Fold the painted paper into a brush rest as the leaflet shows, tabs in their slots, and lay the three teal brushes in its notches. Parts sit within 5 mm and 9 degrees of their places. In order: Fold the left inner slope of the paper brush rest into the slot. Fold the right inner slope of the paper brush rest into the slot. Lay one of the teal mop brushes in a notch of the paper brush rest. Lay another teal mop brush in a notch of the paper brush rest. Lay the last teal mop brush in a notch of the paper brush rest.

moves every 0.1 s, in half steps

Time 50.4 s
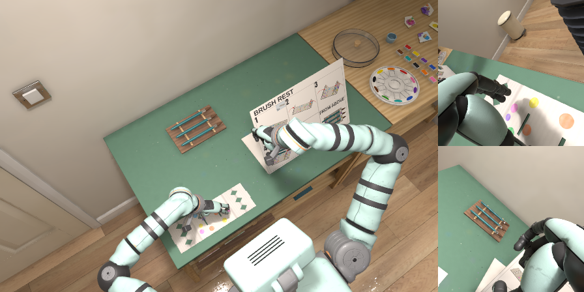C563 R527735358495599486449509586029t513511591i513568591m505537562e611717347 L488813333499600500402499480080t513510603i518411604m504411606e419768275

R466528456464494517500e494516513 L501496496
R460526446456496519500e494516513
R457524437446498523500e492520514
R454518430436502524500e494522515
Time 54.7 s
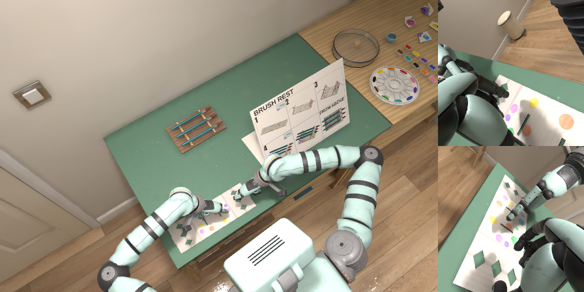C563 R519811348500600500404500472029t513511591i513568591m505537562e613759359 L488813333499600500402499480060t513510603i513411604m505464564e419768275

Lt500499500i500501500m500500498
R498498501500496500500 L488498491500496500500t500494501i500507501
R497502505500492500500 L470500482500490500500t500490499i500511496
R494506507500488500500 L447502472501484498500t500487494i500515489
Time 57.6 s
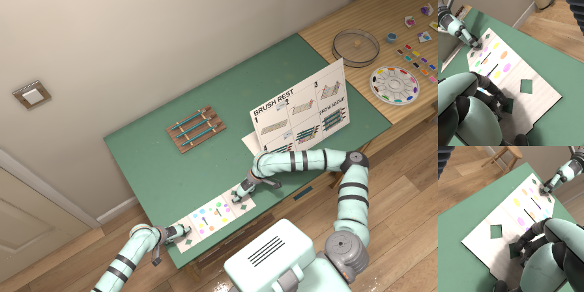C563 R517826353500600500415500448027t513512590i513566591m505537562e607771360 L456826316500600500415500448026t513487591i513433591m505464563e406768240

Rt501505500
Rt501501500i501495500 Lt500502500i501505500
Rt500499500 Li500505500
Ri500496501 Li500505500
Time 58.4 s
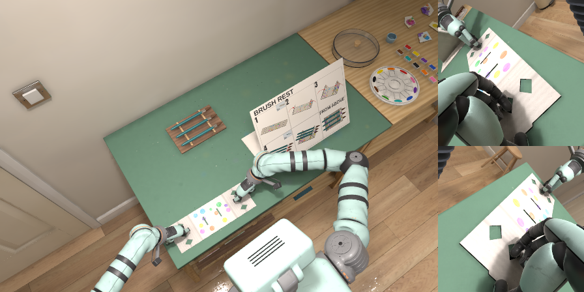C563 R517826353500600500415500448022t513512590i514556591m505537562e607771360 L456826316500600500415500448020t513487591i515444591m505464563e406768240

Ri500496500 Li500504500
Ri500495500 Lt500497499i500501499m500500499
Rt500501500i500499500 Lt500493499i500504498m500500498
Rt501505499i501496498m500500499 Lt500490498i501507497m500500497
Rt501509499i501493497m500500497 Lt501491498i502509496
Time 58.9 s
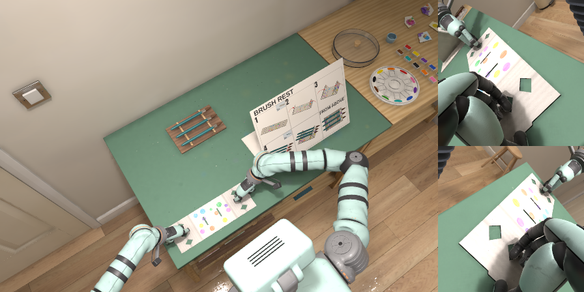C563 R517826353500600500415500448020t513512591i515554591m505537562e607771360 L456826316500600500415500448018t513485591i514443591m505463561e406768240

Rt501510498i502492496 Lm500500497
Rm500500497
Rm500500497 Lm500500497
Ri501490495
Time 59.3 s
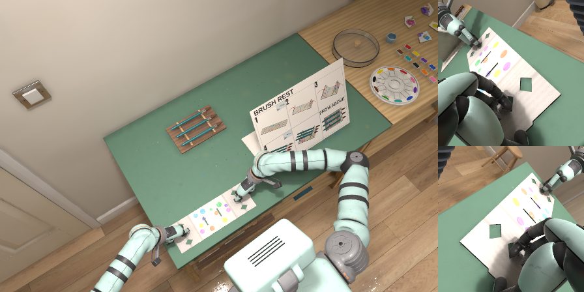C563 R517826354500600500415500448019t514515592i515556592m505537558e607771360 L455826316500600500415500448018t514484591i515443592m505463558e406768240

hold
R499502496500498500500t500507497m500500497 L504502499500500500500i501510496m500500497
R499498498504498493500 L504498499496500507500
R497494497510500484500 L506494502490500516500
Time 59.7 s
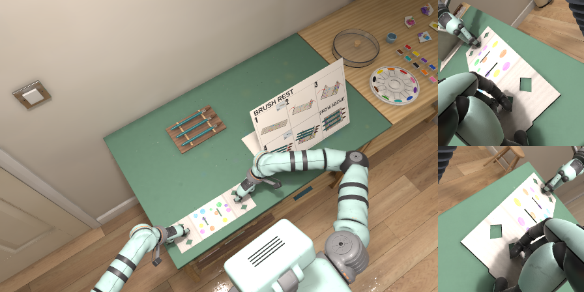C563 R517826354503600502415503447019t513515592i514556592m505537555e606770361 L455826315497600498415497447018t513484592i515443592m505463555e406767241

R495490495514500477500m500500498 L506490502486500523500
R495486495515500473500 L506486502485500527500t500492496m500499499
R496482493517500474500 L508482502483500526500
R496482493517500474500 L508480502483500526500
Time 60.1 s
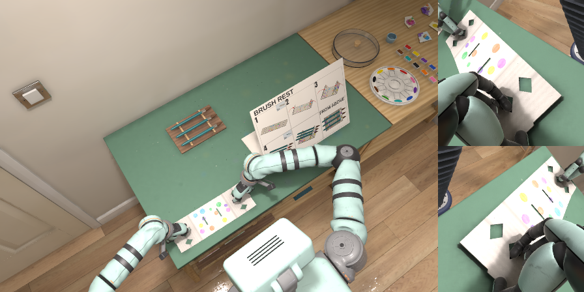C563 R517824354521597513418525449019t514515593i514555592m505537553e597764363 L455824316479597487418475449018t513484592i514444592m505463554e408763250

R494480492517500474500 L510480503485500527500
R491478494517500474500 L511480505484500529500
R490478491517500474500 L513478506482500528500
R488478491517500474500 L515476506483500526500
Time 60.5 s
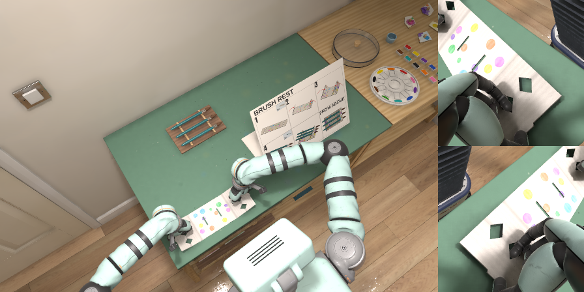C563 R516820353540588525425548454019t514515593i514555592m505537553e585757364 L456820316459588475425452454019t513484592i514444592m505462553e411757262

R488478491515500473500 L515476506485500525500
R488478491515500475500 L514478508485500525500
R487480488514500479500 L514480508486500523500
R487482488513500481500t499508495i502491496m500501499 L514482508489500520500
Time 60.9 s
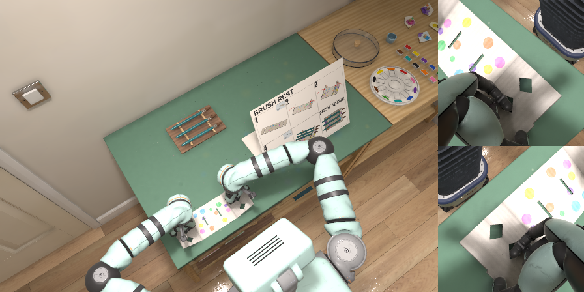C563 R514816352556575535436566460019t514515593i514555592m505537553e573750363 L458816317444575465436434461019t513484592i514444592m505462553e418751273

R488484491510500484500 L515484506492500516500
R492488492507500489500 L513488506493500511500
R496492493 L510492503497500505500
R497496495
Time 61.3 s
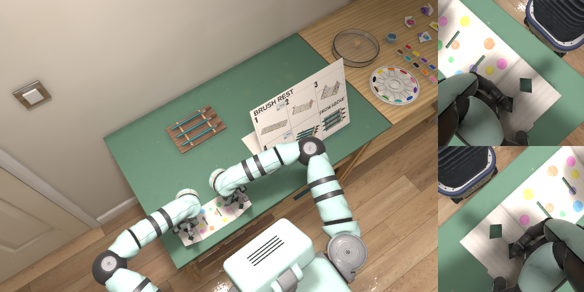C563 R513814351562568538442573464019t514515593i515555592m505538552e566746361 L459814318438568462442427464019t513484593i514444592m505462553e422748279

R504502499496500509500 L499502498506500491500
R512508503489500520500 L493508494511500480500
R513514506483500525500 L490514491515500475500
R514516508481500526500 L489516489518500472500
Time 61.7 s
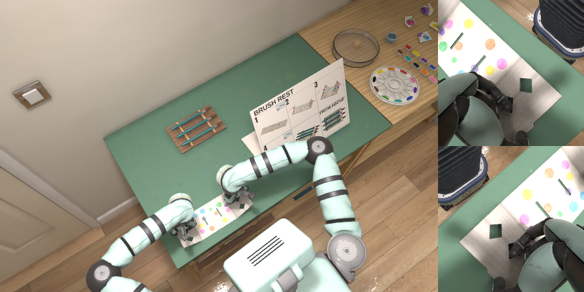C563 R514816352553578533433563459019t514515593i515555592m505538552e575750363 L458816317447578467434437459019t513485593i514444592m505462553e417752271

R511512505487500519500 L492510492511500480500
L497502497504500493500
Lt500493495i502508496m500500499
Lt500492495i502509496
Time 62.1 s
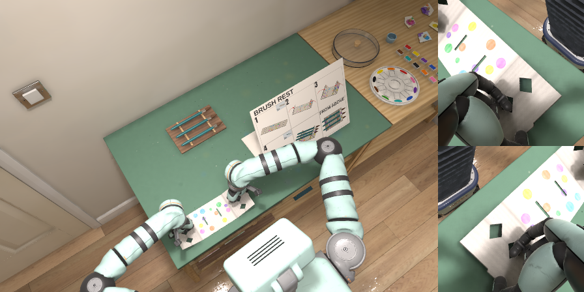C563 R516818353546584528428554456019t514516593i515556592m505538552e581754364 L457818316454584471428446456018t513484593i514444592m505462553e413755266

Rt498506496i501491497 Lt500493496i501508496
R502498499497500505500t499503499i500496499 L501498496503500495500t499497499i500504499
R506500500493500511500t500499500i500501500 L497500495507500487500t500501500i499500500m500500501
R506502502493500513500 L495502495507500487500t500502500i500499500
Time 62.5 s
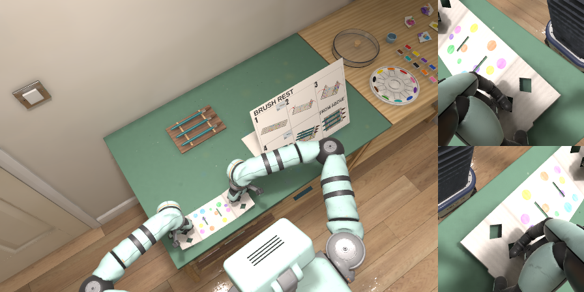C563 R516818353543587526426550455019t513516593i514556593m505538552e584755364 L457818316458587474426450455018t513484592i514443592m505462553e412756263

R506500502495500511500t500497500i500502500 L495500497506500491500t500503500i500498500
R506498502496500507500t500497500i500504500m500500501 L499498498503500495500t500503500i500497500
Rt498493499i499510499m500499504 L501496498503500497500t498506499i499491499m500501504
R501494498498500501500t499494499i498511499m500500505 L502494499503500497500t500506500i499490499m500501506
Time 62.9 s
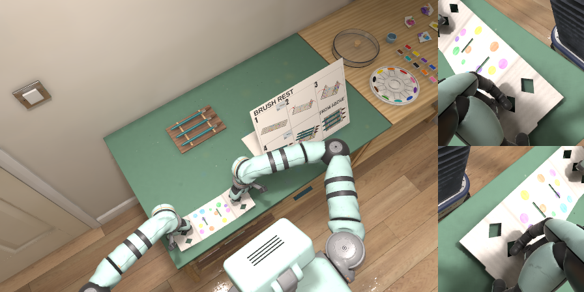C563 R516819353538590523423544453025t513512593i514561592m505538553e588756364 L456819316462590477424456453024t513488592i514440592m505463554e411757259

R499488496t499497499m500500505 L504488499t499503499m500501506
R497480495499500502500t500501499m500500505 L506478502t500500499m500500505
R495470495499500504500m500500504 L508470502501500498500t500499499
R495464495497500505500m500499504 L508464502504500493500m500500502
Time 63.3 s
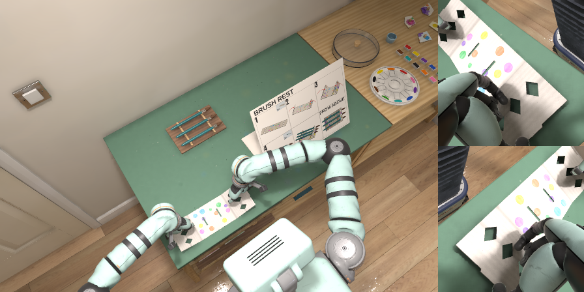C563 R515815353536591522423542453031t512510591i513569592m505537560e588755364 L457815317464590478423457453030t512491591i513432591m505464561e411755259

R495462495494500509500 L506462502507500489500
R497474495496500507500 L504474501m500500501
R501488498
hold
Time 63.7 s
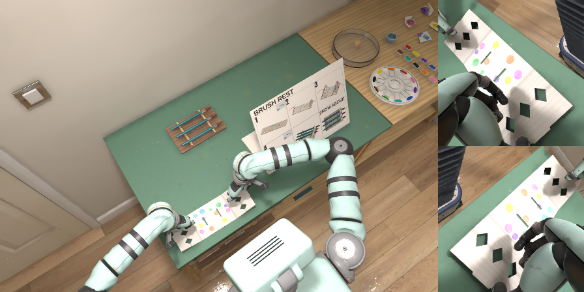C563 R514810352532593520421538452030t513510591i513569592m505536562e590753364 L458810317468593480421462451030t513491591i513431591m505464562e410753258

hold
hold
Lt501500502i500498503m500500502
Lt501505508i500492510m499498515
Lt503512512i502485513m498481534
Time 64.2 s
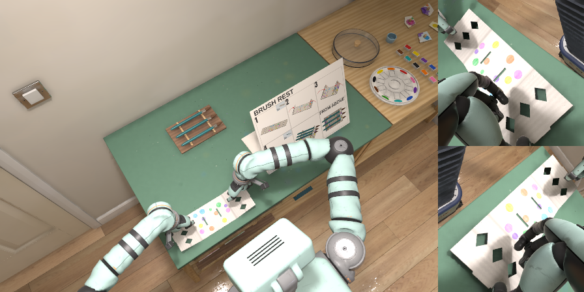C563 R514810352532593520421538452030t513510591i513569592m505536562e590753364 L458810317468593480421462452032t513491593i513428595m505464566e410753258

Lt499517510i503484509m498462538
Lt501515505i505488503m499454528
Lt499508501m500466512
Lt499504500m500479502
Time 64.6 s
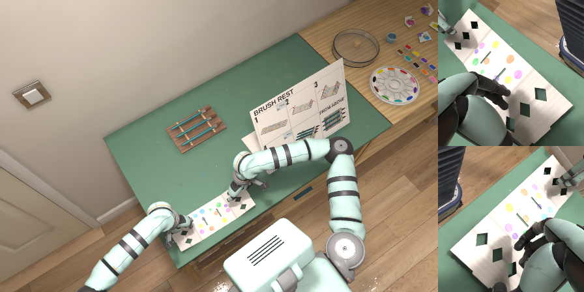C563 R514810352532593520421538452030t513510591i513569592m505536562e590753364 L458810317468593480421462452080t514509604i517411604m503421606e410753258

Lm500489499
Lm500494499
L502496499501500498500t500495501i500502501m500501500
R495498495 L503490495506500491500t500489501i500507501m500509500
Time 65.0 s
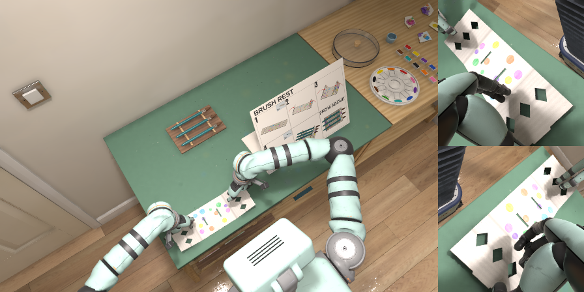C563 R514810352532593520421538452030t513510591i513569592m505536562e590753364 L458810317468593480421463452080t513509604i518411604m503411605e410754257

R487498488498500501500 L502482492513500481500t500485501i500512501m500512500
R478498482 L501476488519500468500t500487500i500512500m500512500
R473498478499500502500 L499474481525500459500t500489500i500511500m500512500
R467500477 L486486474529500452500t500488500i500512500m500512500
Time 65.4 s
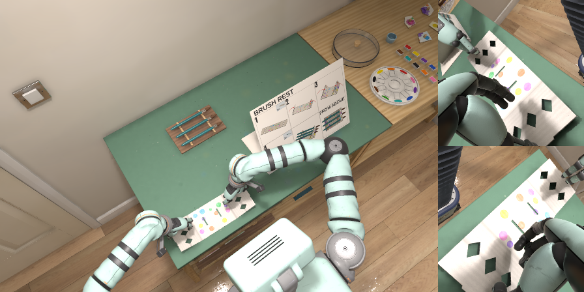C563 R510810349531593519421537451030t513510591i513569592m505536562e585754364 L459806315490599494415488448056t513494605i518425605m503425605e407756244

R465500474499500504500 L472502466531500446500t500486500i500513500m500512500
R469498477 L458518462530500448500t500487500i500512500m500512500
R474498481 L454528463528500456500t500494500i500508500m500508500
R481500485499500502500 L463526469523498467500t500493498i500506499m500503499
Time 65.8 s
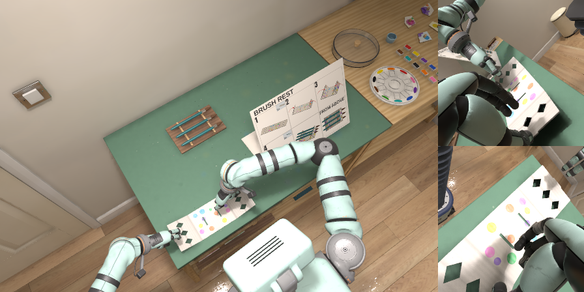C563 R502811344530594518420535451030t513510591i513569592m505536562e578754364 L452809308527595516419531451028t513480605i518439605m503439605e406761222

R488500491 L473518476515498475500t500501500i500501500m500501500
R495498495499500502500 L487510486508500486500t500497500i500503500m500502500
Lt502483495i499512497m500507498e501520496
Lt500499500i500503500m500503500
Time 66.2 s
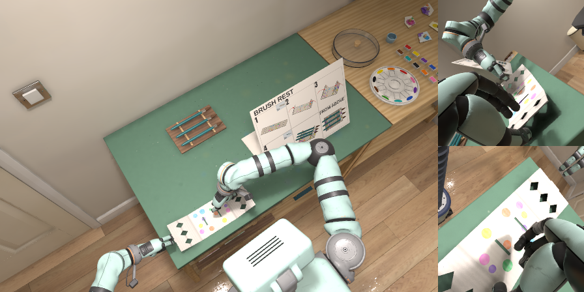C563 R500811343529594518420534451030t513510591i513569592m505536562e576755364 L448812306538590524424545453019t513475604i518444605m503442605e407765216

Lt501491497i500506498m500504499
Lt499509502i501495501m500499501
Li500496501m500499501
hold
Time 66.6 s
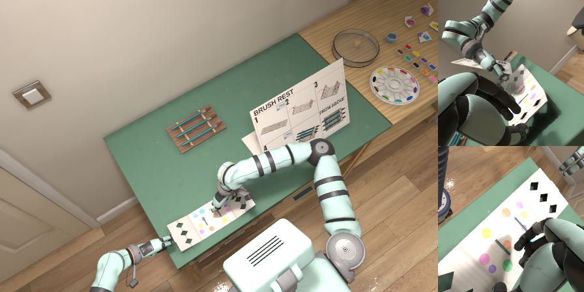C563 R500811343529594518420534451030t513510591i513569592m505536562e576755364 L448812306538590523424544453017t513474603i518445604m503444605e407765216

R504496501 L504496499
hold
hold
R502498499
Rt501499502i500501503m500500502
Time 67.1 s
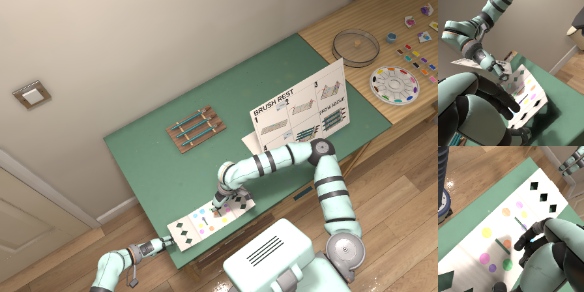C563 R500811343529594518420534451030t513510591i513569592m505536562e576755364 L448812306538590523424544453022t513478604i517443605m503443605e407765216

Rt502495508i501507510m499502515
Rt501488512i502514512m498519534
Rt499482510i504516509m499538538
Rt501485505i505512503m499546528
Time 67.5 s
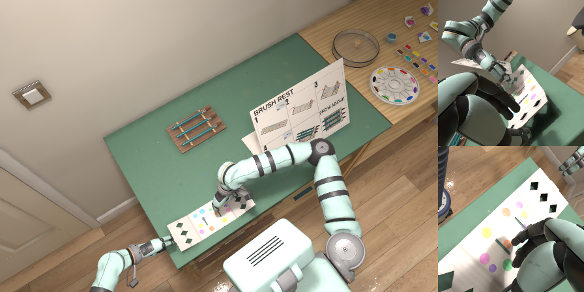C563 R500811343529594518420534451064t513496604i515586604m504559600e576755364 L448812306538590523424544453022t513478604i517443605m503443605e407765216

Rt500491501m500534513
Rt499496499m500521502
Rm500511499
Rt499499500m500506499
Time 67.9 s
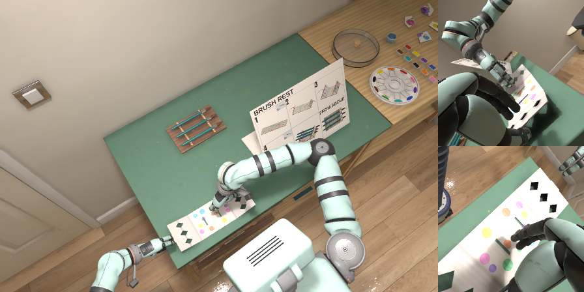C563 R500811343529594518420534451081t513490603i518589604m503588605e576755364 L448812306538590523424544453022t513478604i517443605m503443605e407765216

hold
hold
hold
R502514499 L502508501499500502500
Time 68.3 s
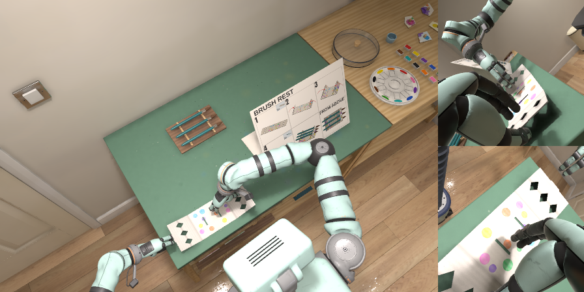C563 R500811343529594518420534451081t513489603i518589604m503590605e576755364 L448812306537590523424544453022t513478604i517443605m503443605e407765216

R502530499 L502520501497500503500e500530506
R501530498 L502526499e503544505
R501522498 L502526499499500502500e504540501
R503516497 L502520499e503530503
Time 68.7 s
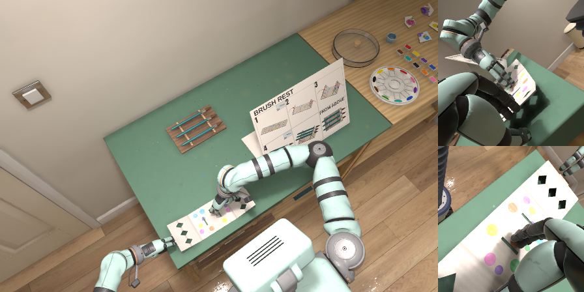C563 R500818343529594518420534451081t513489603i518589604m503590605e575759364 L448818306536590522423543453022t513478604i517443605m503443605e408772217

R504510499 L502512499e503524505
R504506499 L502506499499500502500e501514502
hold
hold
hold
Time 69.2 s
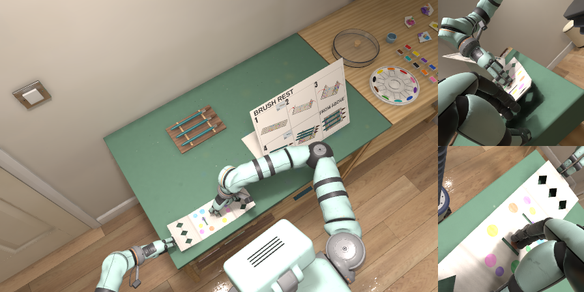C563 R500818342528594518419533451081t513489603i518589604m503588605e576760364 L448820306536591522423542452022t513478604i517443605m503443605e408775217

Rm501502500
L504496501502500499500
L509496504504500493500
Rm500503500 L511492505507500489500e506532500
L511484505507500489500e507532498
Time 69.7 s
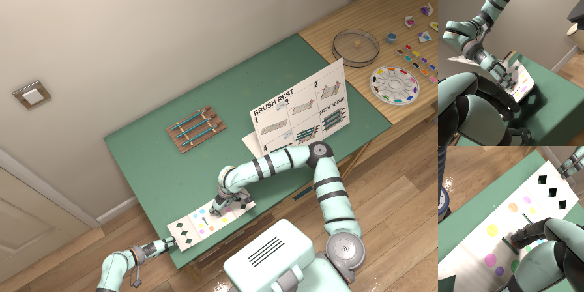C563 R500818343528594518419533451081t513490603i518589604m503588605e576760364 L449819307540588525425547454021t513478604i517443605m503445605e409778216

Rm500503501 L513480506504500493500e504522501
Rm501504501 L515480506e501512504
L516482508m500496501e500512508
L518482509e501512511
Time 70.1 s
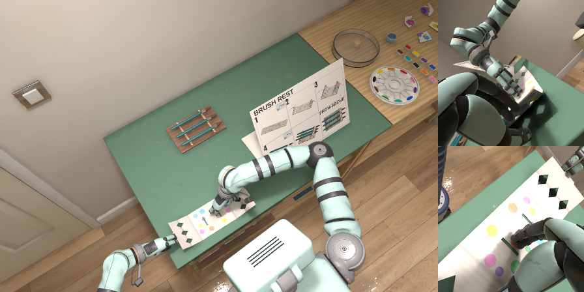C563 R500818342528594518419533451081t513489603i518589604m503588606e576760364 L452815308543587526426550455021t513478604i517443605m503446604e409781216

Rm501505500 L524484512m500495501e500512515
L527486515m500496501
L527490515
L525492515
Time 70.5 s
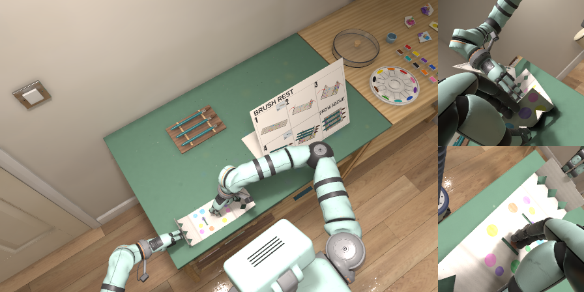C563 R500818343528594518419533451081t513489603i518589604m504589606e576760364 L457813311543587526426550455023t513478604i517443605m503441605e409782220

L524496512
Rm500505499 L522498512m500500501
L522502512m500501500
Rm500506499 L522504512
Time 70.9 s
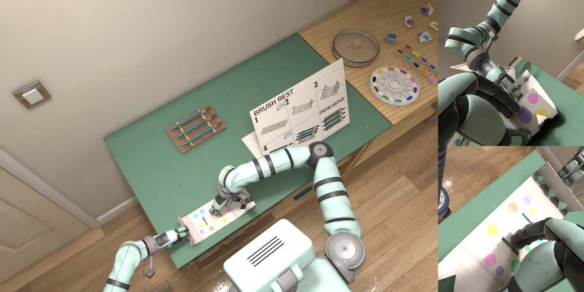C563 R500818343528594518419533451081t513489603i518589604m503589605e576760364 L462813314543587526426550455023t513478604i517443605m503441606e409784223

L518506509m500501500
L514508508m500501500
L507512504m500501500
L501516498
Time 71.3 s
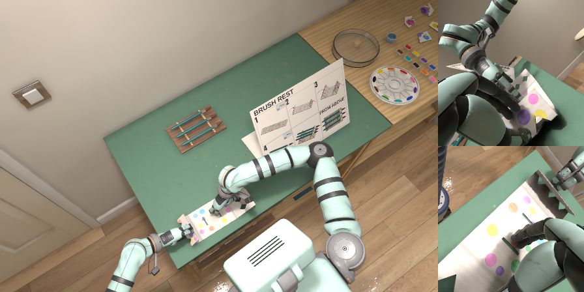C563 R500818343528594518419533451081t513489603i518589604m503589605e576760364 L464816316543587526426550455022t513478604i517443605m503443606e410787226

L499516498m500501500
L502516501
Rm501506499 L504510501
L506502502
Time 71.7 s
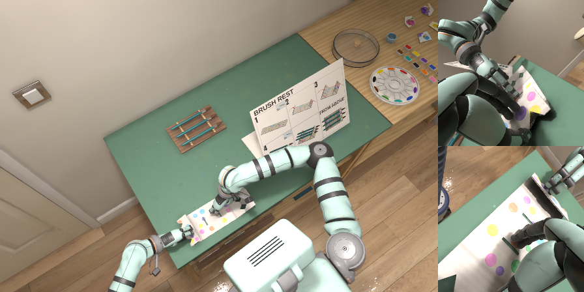C563 R500818343528594518419533451081t513489603i518589604m503589605e576760364 L464819316543586526426550455022t513478604i517443605m503443606e411789225

L508494502
L508486502499500502500
L509482504497500505500
Rm501507500 L513480507493500511500
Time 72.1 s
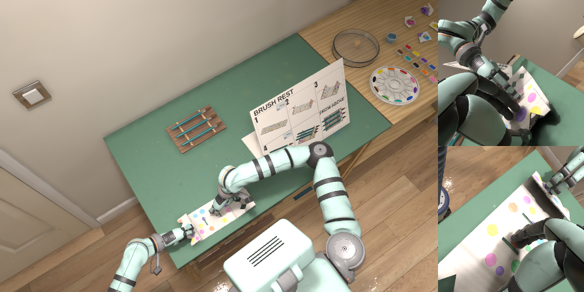C563 R500818343528594518419533451081t513489603i518589604m504589605e576760364 L466817316541588525426548454023t513479604i517443605m503444605e410787227

L514480508493500513500
L516482508492500514500t500498500e490464530
L518484509490500516500t500497500
L520486509489500520500
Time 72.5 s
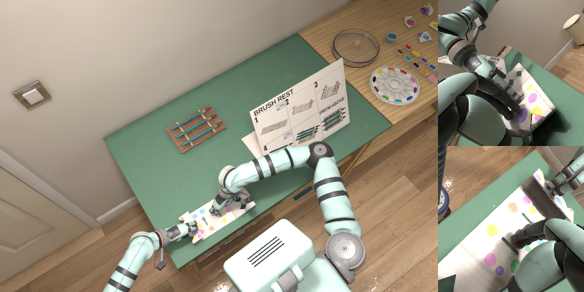C563 R500818343528594518419533451081t513489603i518589604m504589606e576760364 L468814318531593519421537451024t513480605i517443605m503444605e408779233

L522488512486500523500t500496500
L523490514486500523500t500495500
Rm500508498 L525494515488500522500
L523500514488500522500
